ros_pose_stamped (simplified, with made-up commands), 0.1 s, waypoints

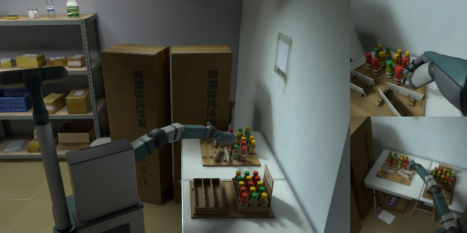R 228 -843 123, 50 -33 -80, -45 -89 9, 12, tips 15 34 124, 21 60 125, 4 60 125. Base. Camera -1121 205 1063, 81 -41 -41, -46 -89 -2
pose: {position: {x: 0.2284, y: -0.8432, z: 0.1227}, orientation: {x: 0.927, y: -0.206, z: 0.293, w: 0.114}}
gripper: {position: 0.0117}
thumb: {thumb_x: 0.0152, thumb_y: 0.0336, thumb_z: 0.1243}
index: {index_x: 0.0211, index_y: 0.0602, index_z: 0.1253}
middle: {middle_x: 0.0039, middle_y: 0.0602, middle_z: 0.1255}
base: {forward: 0.0000, left: 0.0000, turn_left: 0.000}

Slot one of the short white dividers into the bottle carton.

pose: {position: {x: 0.2284, y: -0.8432, z: 0.1077}, orientation: {x: 0.928, y: -0.203, z: 0.289, w: 0.117}}
gripper: {position: 0.0120}
thumb: {thumb_x: 0.0154, thumb_y: 0.0332, thumb_z: 0.1244}
index: {index_x: 0.0211, index_y: 0.0608, index_z: 0.1258}
middle: {middle_x: 0.0039, middle_y: 0.0604, middle_z: 0.1256}
base: {forward: -0.0006, left: 0.0000, turn_left: 0.001}
